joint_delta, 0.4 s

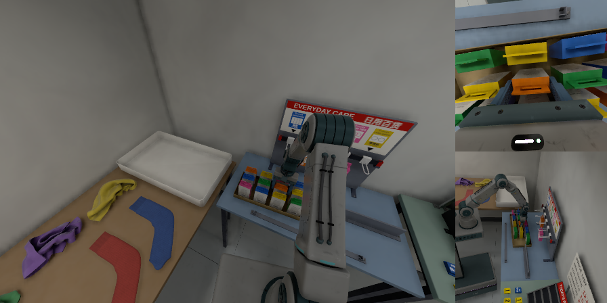R joints 1 47 -2 101 5 40 7, 549 -16 85, -14 4 -99, 24 97 0, 74. Torso joints 559. Base. Camera 5 166 817, 72 14 -68, 20 -98 0

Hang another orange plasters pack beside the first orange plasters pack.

R495502496502498494504489
